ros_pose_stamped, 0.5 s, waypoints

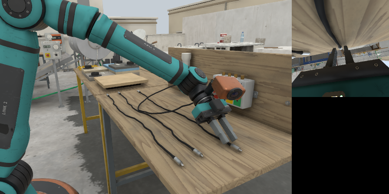R 797 -106 23, 29 -73 -62, 93 36 0, 23. Camera 525 -599 317, 6 95 -30, 100 -8 -3
pose: {position: {x: 0.7974, y: -0.1064, z: 0.0231}, orientation: {x: 0.507, y: 0.742, z: -0.247, w: 0.362}}
gripper: {position: 0.0230}

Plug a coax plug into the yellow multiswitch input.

pose: {position: {x: 0.7972, y: -0.1074, z: 0.0156}, orientation: {x: 0.507, y: 0.742, z: -0.247, w: 0.362}}
gripper: {position: 0.0000}
